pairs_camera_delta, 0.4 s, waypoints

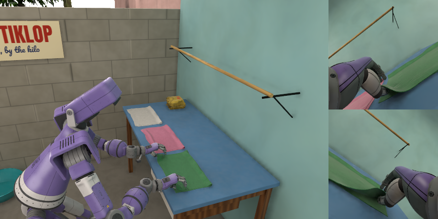R 96 434 1403, 67 54 51, 66 -74 -8, 21, tips 15 29 124, 21 65 126, 4 65 125, -13 65 122. L -9 308 1669, 67 54 51, -66 74 9, 21, tips 15 -29 124, 21 -65 125, 4 -65 125, -12 -65 122. Base. Camera 1804, 3 -91 -42

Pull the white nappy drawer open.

R: position x=-45 y=-3 z=-19 rotation rx=+0.0 ry=-0.5 rz=-0.2 grip=+1 thumb thumb_x=+0 thumb_y=-1 thumb_z=+0 index index_x=+0 index_y=+1 index_z=+0 middle middle_x=+0 middle_y=+1 middle_z=+0 ring ring_x=+0 ring_y=+0 ring_z=+0 | L: position x=-45 y=-3 z=-18 rotation rx=+0.0 ry=-0.5 rz=-0.2 grip=+1 thumb thumb_x=+0 thumb_y=+1 thumb_z=+0 index index_x=+0 index_y=+0 index_z=+1 middle middle_x=+0 middle_y=-1 middle_z=+0 ring ring_x=+0 ring_y=-1 ring_z=+0
